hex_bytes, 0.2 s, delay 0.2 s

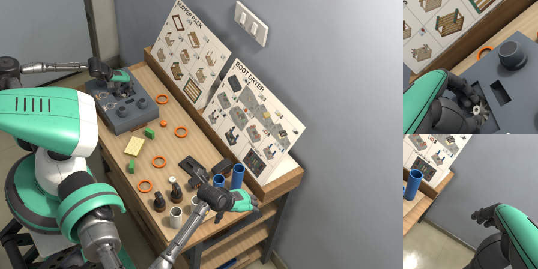R 160 1273 737, 0 100 0, 84 0 54, 96, tips 15 -12 123, 21 106 124, 4 106 125, -13 107 122, -28 104 102. L -266 1533 1469, 1 100 1, -84 2 -54, 19, tips 15 -30 124, 24 -63 125, 5 -65 125, -10 -43 57, -22 -42 52. Base. Camera 2378, 4 77 63, 100 -5 0

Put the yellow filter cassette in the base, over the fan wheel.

800800800800800800000800800800800800800800800800800800800800800800800800800800800800D1180080080080080080080080080080080881F8007FD80E800800800
